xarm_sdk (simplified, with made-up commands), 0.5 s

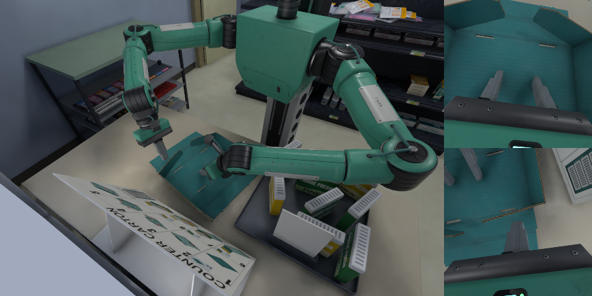R 640 -57 60, 3 35 -94, 100 -4 1, 0. L 547 69 18, -3 -67 -75, -100 5 0, 53. Base. Camera 875 440 617, -51 -48 -71, -68 73 -1
right.set_servo_cartesian([640.4, -56.8, 60.4, 179.1, -20.3, 88.3])
right.set_gripper_position(0)
left.set_servo_cartesian([546.8, 69.1, 18.2, -179.8, -41.8, -93.0])
left.set_gripper_position(410)
base.move(0.0, 0.0, 0.0)

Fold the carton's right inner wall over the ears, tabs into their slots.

right.set_servo_cartesian([606.6, -112.8, 105.1, 174.8, -8.8, 124.6])
left.set_servo_cartesian([544.0, 68.2, 8.5, -180.2, -41.1, -93.1])
left.set_gripper_position(420)
